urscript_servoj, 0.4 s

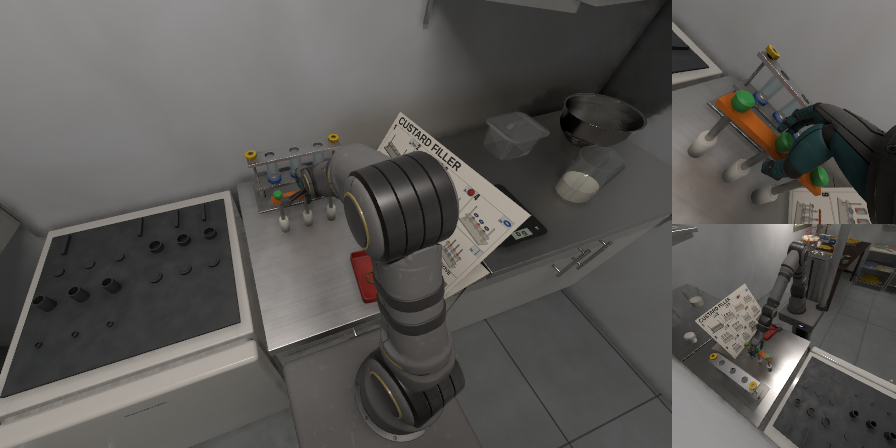R joints -13 16 -11 116 0 -1 4, 557 29 139, 20 0 -98, 98 -1 20, 46, tips 12 10 104, 20 68 105, 6 68 105. Torso joints 595. Base. Head -19 52. Camera 11 134 690, 59 -21 -78, -33 -94 0
servoj([-0.2287, 0.2865, -0.1964, 2.0331, 0.0014, -0.0149, 0.0734])
rq_move(110)
set_thumb([0.012, 0.010, 0.104])
set_index([0.020, 0.068, 0.105])
set_middle([0.006, 0.068, 0.105])
set_torso([0.595])
set_base([0.000, 0.000, 0.0000])
set_head([-0.3383, 0.8992])

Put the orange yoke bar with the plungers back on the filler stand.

servoj([-0.2294, 0.2872, -0.1971, 2.0327, 0.0020, -0.0160, 0.0739])
rq_move(146)
set_thumb([0.013, 0.016, 0.104])
set_index([0.020, 0.063, 0.105])
set_middle([0.006, 0.063, 0.105])
set_base([0.000, 0.000, -0.0003])
